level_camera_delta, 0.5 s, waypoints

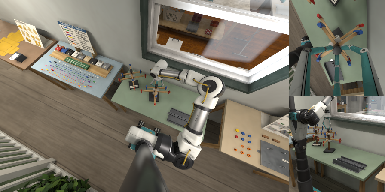R 122 863 473, 1 100 0, 93 -1 37, 33, tips 0 -23 198, 19 13 200, -19 11 199. Base. Camera 1180, 0 92 38, 100 0 0

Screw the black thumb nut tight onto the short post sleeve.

R500500500499352501499t500500500i499499500m500500500 B500500500
